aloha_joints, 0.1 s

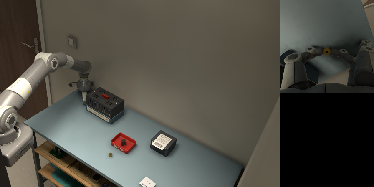R joints -4 72 -8 54 -4 61 -58, 790 15 9, 3 3 -100, 81 58 5, 21, tips 0 -24 157, 30 109 169, 0 20 159, -30 107 170. Torso joints 873. Base. Camera -629 -861 1272, 77 25 -58, 37 -93 9
[-0.075, 1.253, -0.144, 0.951, -0.076, 1.072, -1.005, 0.14, 0.000, -0.024, 0.157, 0.030, 0.109, 0.169, 0.000, 0.020, 0.159, -0.030, 0.107, 0.170, 0.873, 0.000, 0.000, 0.000]

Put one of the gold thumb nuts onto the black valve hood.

[-0.080, 1.204, -0.150, 0.973, -0.093, 1.108, -1.013, 0.04, 0.000, -0.022, 0.156, 0.030, 0.112, 0.168, 0.000, 0.017, 0.158, -0.030, 0.101, 0.173, 0.874, 0.000, 0.000, 0.000]
